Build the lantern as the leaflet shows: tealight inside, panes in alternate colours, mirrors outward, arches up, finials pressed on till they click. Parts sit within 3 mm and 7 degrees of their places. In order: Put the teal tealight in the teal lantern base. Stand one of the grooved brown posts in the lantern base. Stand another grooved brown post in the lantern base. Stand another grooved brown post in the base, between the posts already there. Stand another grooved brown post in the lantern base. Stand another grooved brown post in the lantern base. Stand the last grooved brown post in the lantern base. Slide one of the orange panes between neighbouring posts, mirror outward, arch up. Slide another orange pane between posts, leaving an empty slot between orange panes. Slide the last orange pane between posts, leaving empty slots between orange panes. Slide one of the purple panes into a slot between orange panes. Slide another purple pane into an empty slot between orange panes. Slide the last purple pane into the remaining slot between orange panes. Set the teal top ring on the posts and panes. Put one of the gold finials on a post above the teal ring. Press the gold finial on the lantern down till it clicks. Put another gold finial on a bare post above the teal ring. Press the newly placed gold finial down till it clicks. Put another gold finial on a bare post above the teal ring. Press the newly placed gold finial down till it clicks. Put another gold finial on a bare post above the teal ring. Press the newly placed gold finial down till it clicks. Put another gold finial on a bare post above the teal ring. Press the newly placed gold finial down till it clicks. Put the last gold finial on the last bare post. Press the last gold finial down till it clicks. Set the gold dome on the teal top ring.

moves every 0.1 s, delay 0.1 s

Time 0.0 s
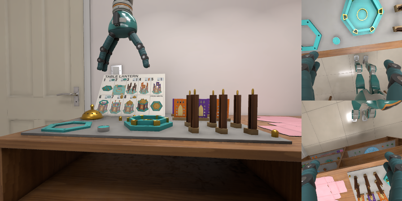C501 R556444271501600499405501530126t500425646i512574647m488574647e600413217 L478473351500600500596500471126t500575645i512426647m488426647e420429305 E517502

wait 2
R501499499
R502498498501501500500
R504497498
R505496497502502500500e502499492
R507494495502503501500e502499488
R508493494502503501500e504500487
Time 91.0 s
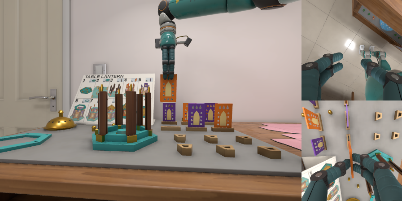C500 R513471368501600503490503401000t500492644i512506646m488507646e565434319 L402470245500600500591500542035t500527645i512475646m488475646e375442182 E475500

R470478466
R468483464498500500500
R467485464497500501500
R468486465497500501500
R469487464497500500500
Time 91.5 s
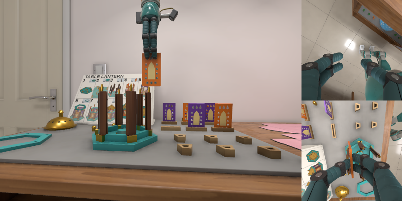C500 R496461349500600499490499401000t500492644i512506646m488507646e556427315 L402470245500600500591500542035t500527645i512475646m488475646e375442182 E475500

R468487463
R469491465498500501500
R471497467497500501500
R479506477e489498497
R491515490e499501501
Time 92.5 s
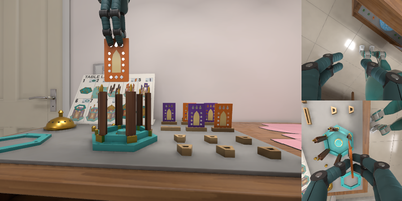C500 R479462329500600495490495401000t500492644i512506646m488507646e548425314 L402471245500600500591500542035t500527645i512475646m488475646e375442182 E475500

R500500500
hold
R500501500499500500500
R500503500498500500500
R500505499498500500500
R500506499498501500500
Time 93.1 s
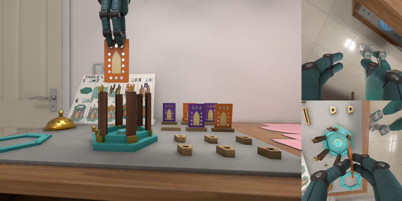C500 R479463329500600493490493401000t500492644i512506646m488507646e548426314 L402471245500600500591500542035t500527645i512475646m488475646e375442182 E475500

R500506500
R500505500
R500505500
R500505500
R500505500
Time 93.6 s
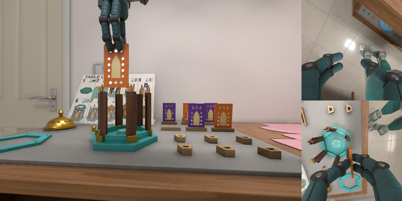C500 R479466329500600492489492401000t500492644i512506646m488507646e548427315 L402470245500600500591500542035t500527645i512475646m488475646e375442182 E475500

R500504500
R501505500
R500505500
R500505500
R500505500
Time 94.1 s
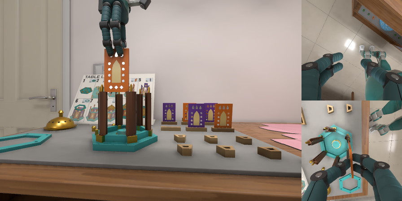C500 R479469329500600492489492401000t500492644i512506646m488507646e549428316 L402470245500600500591500542035t500527645i512475646m488475646e375442182 E475500

R500505500
R500504500
hold
hold
hold
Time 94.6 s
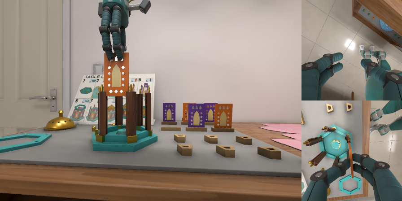C500 R479471329500600492489492401000t500492644i512506646m488507646e550429316 L402470245500600500591500542035t500527645i512475646m488475646e375442182 E475500

R500510500
R500520500500500499500
R500529500
R499534500
R500535500
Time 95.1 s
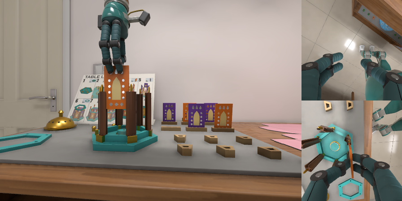C500 R479483329501600492489492401000t500492644i512506646m488507646e551434319 L402471245500600500591500542035t500527645i512475646m488475646e375442182 E475500

R500532500
R500525500e501506503
R500517500
R500507500
hold
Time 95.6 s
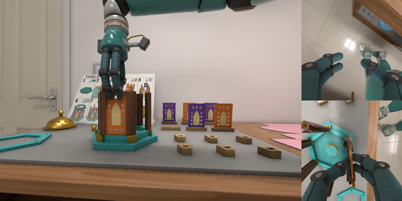C500 R479494329501600492489492401000t500492644i512506646m488507646e552437321 L402470245500600500591500542035t500527645i512475646m488475646e375442182 E475500

hold
Rt500518491i500484493m500485493
Rt500506497i500495498m500495498
Rt500499500i500501500m500501500
Rt500498500i500502500m500502500
Rt500497500i500503500m500503500
Rt500496500i500504500m500504500
Rt500489500i500512500m500511500
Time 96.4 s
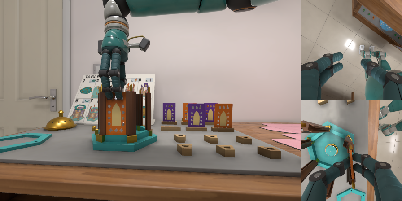C500 R479494329501600492489492401004t500488645i512509647m488509646e552437321 L402470245500600500591500542035t500527645i512475646m488475646e375442182 E475500

Rt500491500
hold
Rt500498501i500503500
hold
R500499500
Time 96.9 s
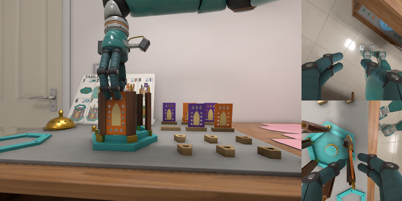C500 R479494329501600492489492401024t500479646i512520647m488520646e552437321 L402470245500600500591500542035t500527645i512475646m488475646e375442182 E475500

hold
hold
R500498500
R500490500
R500479500
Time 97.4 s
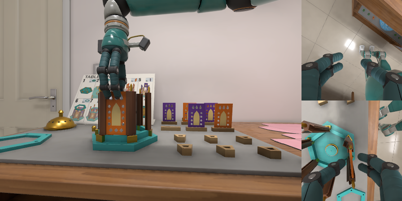C500 R479492329501600492489492401024t500479646i512520647m488520646e552436320 L402470245500600500591500542035t500527645i512475646m488475646e375442182 E475500

R503467502
R509461504
R525472512501500500500
R541488519502500500500
R549500523502500499500
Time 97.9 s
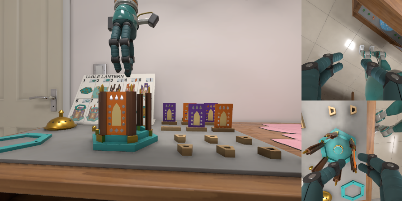C500 R489478334500600493489493401024t500479646i512520647m488520646e560432318 L402470245500600500591500542035t500527645i512475646m488475646e375442182 E475500

R549505524
R548508523501500499500e538506495
R549508523502500500500
R549507523502500500500
R549507523502500499500
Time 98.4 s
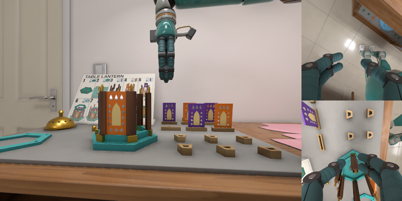C500 R516481347500600496489496401024t500479646i512520647m488520646e581437316 L402470245500600500591500542035t500527645i512475646m488475646e375442182 E475500

R548507523502499499500
R548507523502499500500
R549507523502500500500
R549507522502500499500
R548507522502500499500e520505489
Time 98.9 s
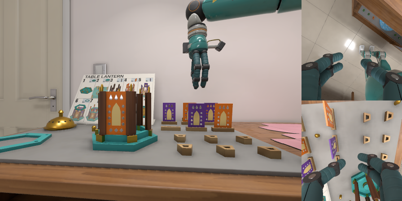C500 R543485359501600500490500401024t500479646i512520647m488520646e596442310 L402470245500600500591500542035t500527645i512475646m488475646e375442182 E475500

R547508522502500499500e517505490
R546508522502500500500e515506491
R542511520502500500500
R526515512
R509519504
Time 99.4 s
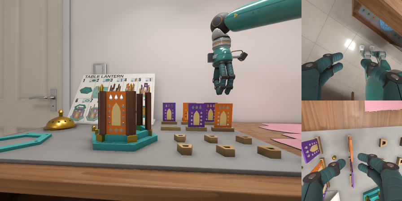C500 R565491370500600502490502401024t500479646i512520647m488520646e603445306 L402470245500600500591500542035t500527645i512475646m488475646e375442182 E475500

R501513501
hold
hold
hold
R500507498501500500500t500503499i500498499m500499500
R500514497503500500500t500509497i500493498m500494499
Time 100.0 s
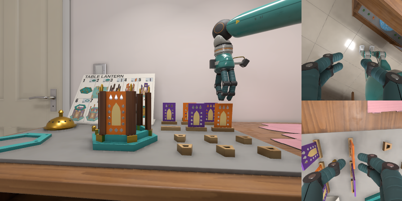C500 R565495370501600503490503401024t500479646i512520647m488520646e605446306 L402470245500600500591500542035t500527645i512475646m488475646e375442182 E475500

R500517498t500504499i500497499m500498500
R500516499t500509497i500493498m500493498
R500510500t500500501i500500501m500499500
R500503500t500497501i500502501m500501500
Rm500502501
